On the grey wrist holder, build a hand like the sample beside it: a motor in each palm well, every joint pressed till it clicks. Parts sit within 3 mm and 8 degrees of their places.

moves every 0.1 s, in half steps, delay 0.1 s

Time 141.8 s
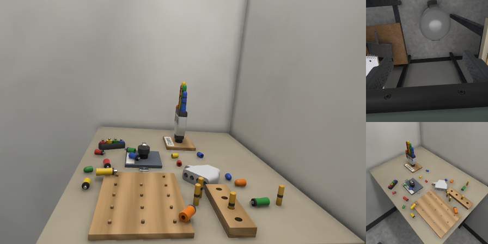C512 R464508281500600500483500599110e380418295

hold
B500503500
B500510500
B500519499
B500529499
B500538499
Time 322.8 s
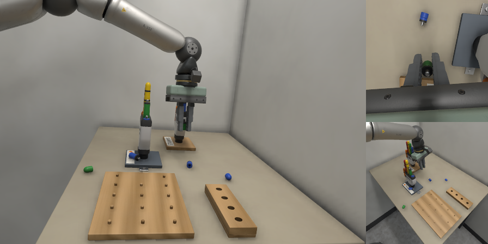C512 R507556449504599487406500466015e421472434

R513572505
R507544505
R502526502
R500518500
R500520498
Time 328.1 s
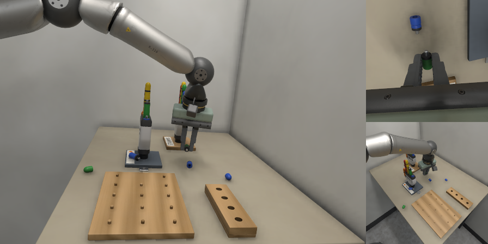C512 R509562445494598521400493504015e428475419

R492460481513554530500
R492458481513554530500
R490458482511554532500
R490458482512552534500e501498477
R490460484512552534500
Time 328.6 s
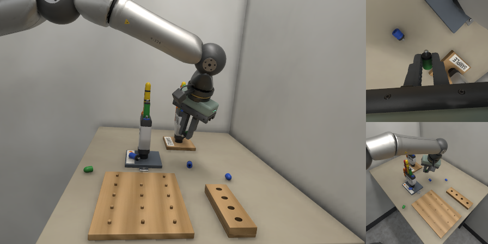C512 R506549439482590540425461553015e429474410

R489462486512552534500
R489462488512552534500
R489462488512552534500
R486464491512550536500
R486466491513550538500
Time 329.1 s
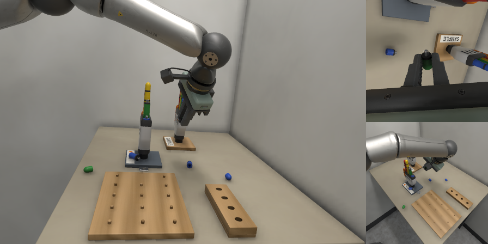C512 R503539436479579558470438573015e428470404

R486468493513548538500
R484468493513548540500
R483470496513548540500
R483472498515548540500
R482474500517546541500
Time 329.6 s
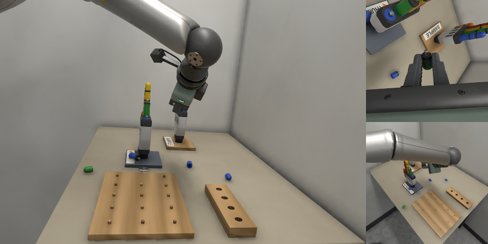C512 R499530434484563576530430565015e424461398

R480476500517544541500
R478476501517544541500e472462496
R476478503519542541500
R477480505521542540500
R476482503524542542500
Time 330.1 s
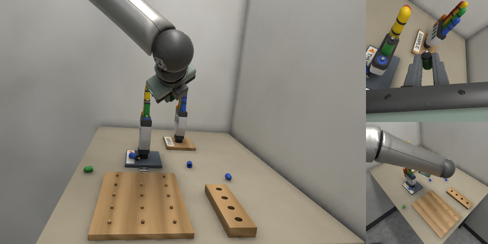C512 R493523434499545589577444529015e417451395

R474482504524540542500
R473484506526540541500
R471486508528540541500
R471486507529538539500
R473490506528534535500
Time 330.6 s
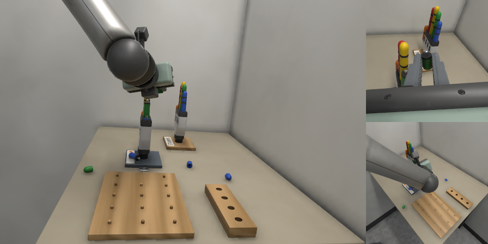C512 R485518436525525594596484479015e406440392

R473504506519522522500
R475518506508508508500
R484522503
R495520503
R500512502
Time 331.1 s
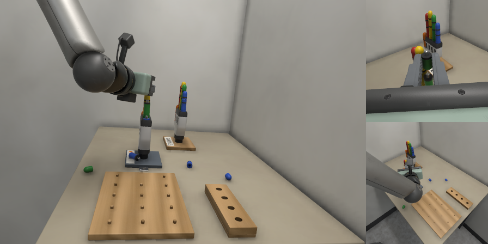C512 R479521437535518592594500465015e405438392

R500504500
hold
hold
R500506500
R500512500
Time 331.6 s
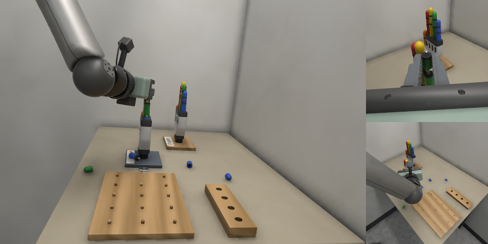C512 R479523437534518592594500465015e406439392

R500514500
R500514500
R500516500
R500520500
R500520498
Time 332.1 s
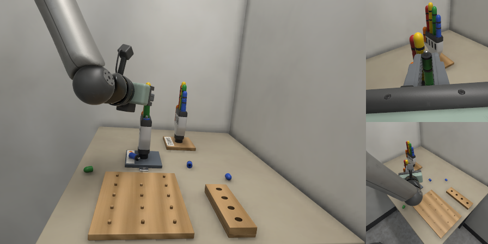C512 R479526437534517592594500465015e408441391

R500528500
R500528500
hold
hold
R500512500
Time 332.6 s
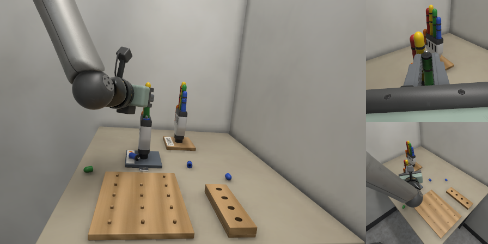C512 R479526437534514593594499465015e409443391

R500500500e489488513
R500498500
R500496500
hold
hold
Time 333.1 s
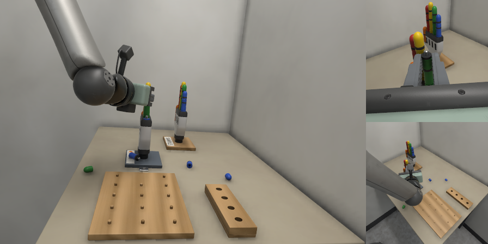C512 R479526438534518592594500465015e408442392

R500496500500500500510
R500496500500500500509
hold
hold
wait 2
R498496490
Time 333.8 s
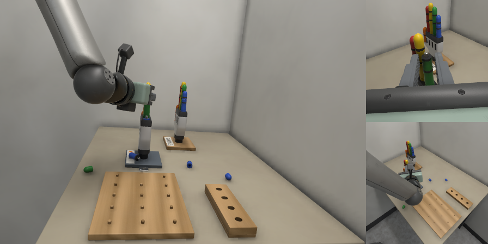C512 R479526438534518592594500465024e408441392

R494492481
R486490472497496497500
R481492471494488493500
R478502476488476484500
R476514485482466475506
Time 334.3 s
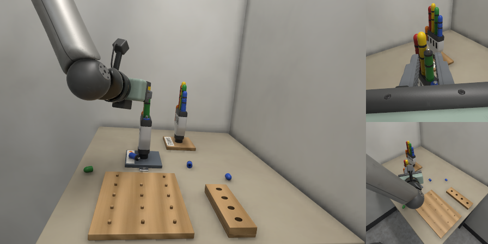C512 R476524431529520594596495472024e406440390

R473520490479458472500
R471522490477454468500
R471524488477452468500
R470526486477452468500
R472526484477454468500
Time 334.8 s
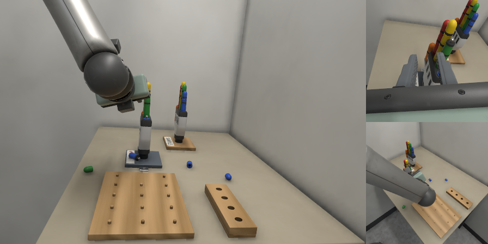C512 R468530428497536593592465517030e410443390

R472526484477454468500
R474528483476452466500
R475528481476452466500
R473528481477454468500
R475528481477454468500
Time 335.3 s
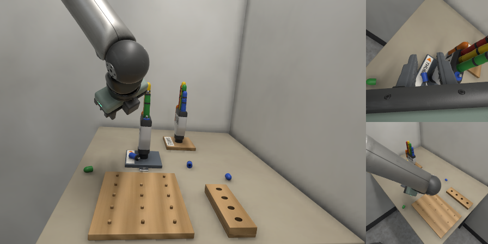C512 R461537423475558578564450558030e410443394

R477530480477454468500
R479532480477454468500
R479530480474454467500
R481530478474454467500e472478533
R481530480477452468500
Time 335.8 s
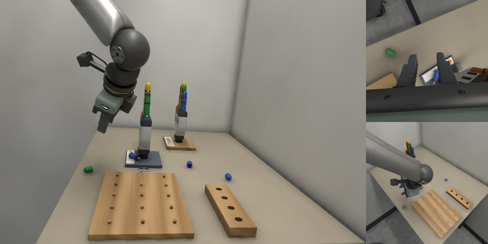C512 R455545418468582548514454588030e405438400

R483532479477452468500
R485530479476454466500
R485528481477454468500
R485528481477456468500
R488526482477458470500
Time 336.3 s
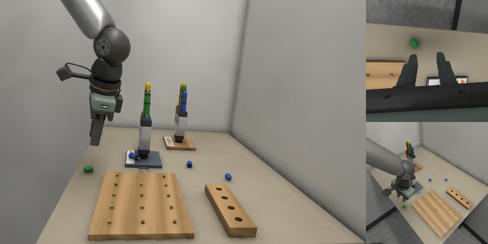C512 R450554412482597516461478589030e397433407

R491524486483468477500
R494524493488480484500
R497520497494490493500
R500514498
R502508498500500500500
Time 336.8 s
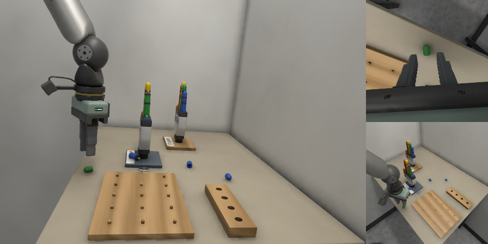C512 R448560409499600500437500577030e392430410

hold
hold
hold
R498518500
R498536500
